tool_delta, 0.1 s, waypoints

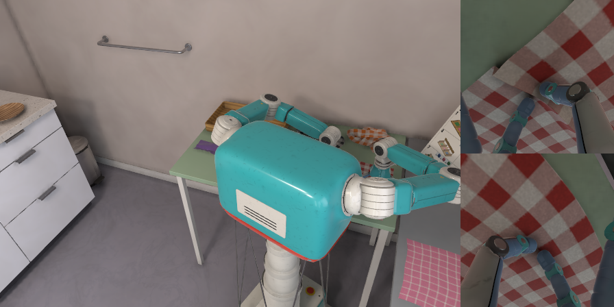R 520 1084 1057, 0 100 -1, -34 -1 -94, 6, tips 0 -10 121, 94 0 110, 0 9 121, -95 0 109. L 328 1082 1148, 0 100 0, 35 0 94, 12, tips 0 13 123, 96 0 108, 0 -13 123, -94 0 111. Base. Camera 1095, -6 62 78, 100 9 0

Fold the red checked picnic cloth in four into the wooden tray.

R501499501500500500501t500501502i502500498m500501502r499500499 L500500501501500500494t500497500i500500500m500504500r497500497 B499500501
